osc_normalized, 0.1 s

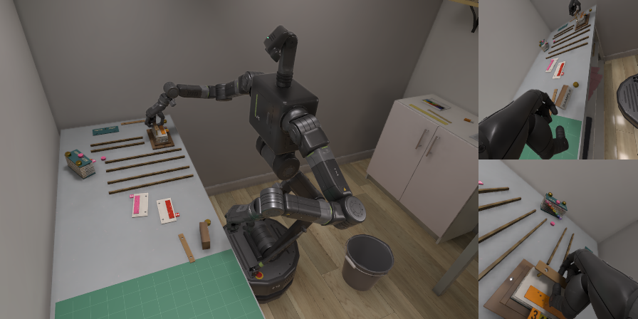R 462 -467 904, 0 2 -100, 100 2 0, 6, tips 18 32 106, 18 62 108, 6 44 67, -10 41 59, -22 40 54. L 328 380 966, -1 0 -100, -64 77 1, 13, tips 17 -27 106, 17 -67 108, 6 -43 74, -10 -40 66, -21 -39 60. Base. Camera 653 1018 1811, -34 -72 -61, -92 39 6

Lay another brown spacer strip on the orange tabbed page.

[0.007, 0.003, -0.013, 0.000, 0.000, 0.000, 0.94, 0.000, 0.000, 0.000, 0.000, 0.000, 0.000, 0.000, 0.000, 0.000, 0.000, 0.000, 0.000, 0.000, 0.000, 0.000, 0.000, 0.000, 0.000, 0.000, 0.000, 0.000, 0.73, 0.000, 0.000, 0.000, 0.000, 0.000, 0.000, 0.000, 0.000, 0.000, 0.000, 0.000, 0.000, 0.000, 0.000, 0.000, 0.000, 0.000, 0.000]
